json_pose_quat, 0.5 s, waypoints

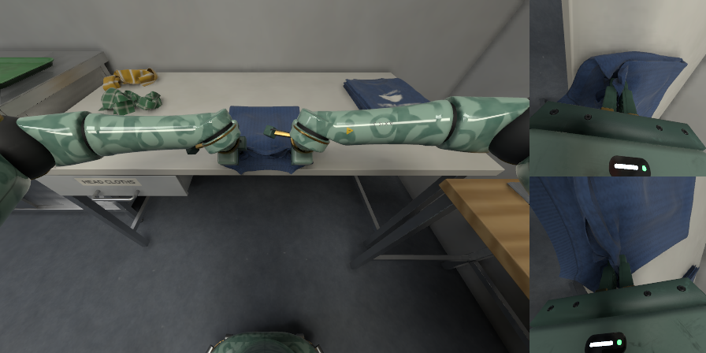R 642 -95 824, 61 0 -79, 79 0 61, 6. L 645 92 822, 62 -1 -78, 78 0 62, 6. Base. Head 0 50. Camera 224 0 1195, 64 0 -77, 0 -100 0
{"right": {"position": [0.642, -0.095, 0.824], "rotation": [0.228, 0.670, 0.668, 0.230], "gripper": 0.006}, "left": {"position": [0.645, 0.092, 0.822], "rotation": [0.235, 0.670, 0.666, 0.229], "gripper": 0.006}, "base": [0.000, 0.000, 0.000], "head": [-0.001, 0.872]}

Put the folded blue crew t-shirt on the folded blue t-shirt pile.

{"right": {"position": [0.640, -0.095, 0.821], "rotation": [0.227, 0.671, 0.668, 0.230]}, "left": {"position": [0.643, 0.092, 0.819], "rotation": [0.233, 0.671, 0.667, 0.228], "gripper": 0.005}}
